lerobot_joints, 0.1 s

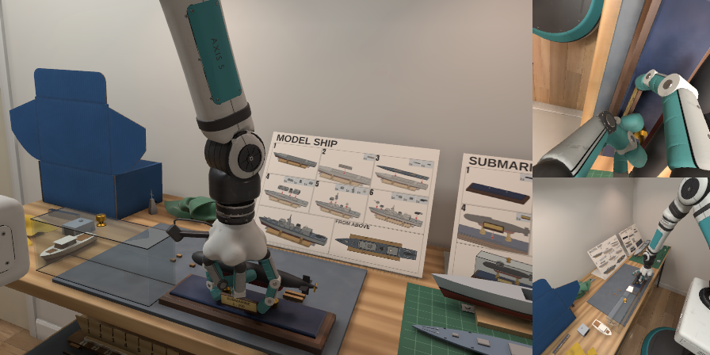R joints 23 35 124 1 18 8, 455 -166 53, 5 -2 -100, 85 -53 5, 108, tips 0 29 99, 40 -14 149, 67 92 132, -26 34 149, 15 5 118. Torso joints 757. Camera -43 -455 421, 87 43 -26, 45 -89 5
{"j1.pos": 23.1, "j2.pos": 35.3, "j3.pos": 124.1, "j4.pos": 1.0, "j5.pos": 17.6, "j6.pos": 8.1, "grip.pos": 68, "thumb_x.pos": 0.0, "thumb_y.pos": 28.6, "thumb_z.pos": 99.3, "index_x.pos": 40.5, "index_y.pos": -14.2, "index_z.pos": 149.2, "middle_x.pos": 67.1, "middle_y.pos": 92.4, "middle_z.pos": 131.9, "ring_x.pos": -26.0, "ring_y.pos": 33.6, "ring_z.pos": 148.9, "little_x.pos": 15.3, "little_y.pos": 5.0, "little_z.pos": 117.8, "t1.pos": 757.1}

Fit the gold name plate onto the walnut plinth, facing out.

{"j1.pos": 23.6, "j2.pos": 36.2, "j3.pos": 122.8, "j4.pos": 3.6, "j5.pos": 19.2, "j6.pos": 4.6, "grip.pos": 59, "thumb_x.pos": 0.0, "thumb_y.pos": 28.5, "thumb_z.pos": 99.9, "index_x.pos": 34.2, "index_y.pos": -10.5, "index_z.pos": 147.8, "middle_x.pos": 67.6, "middle_y.pos": 92.6, "middle_z.pos": 131.7, "ring_x.pos": -20.0, "ring_y.pos": 27.6, "ring_z.pos": 147.6, "little_x.pos": 15.7, "little_y.pos": 5.2, "little_z.pos": 116.9, "t1.pos": 757.1}
